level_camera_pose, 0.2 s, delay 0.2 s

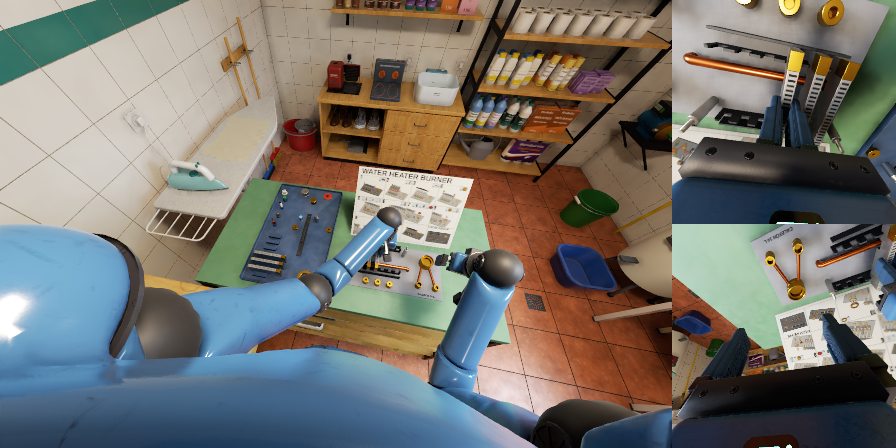R 353 611 269, 16 90 40, -93 0 36, 94. L 162 781 404, 0 100 0, -98 0 18, 11. Base. Camera 1718, 0 82 57, 100 0 0
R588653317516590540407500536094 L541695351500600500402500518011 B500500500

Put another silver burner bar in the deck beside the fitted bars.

L541697351500600500402500518000
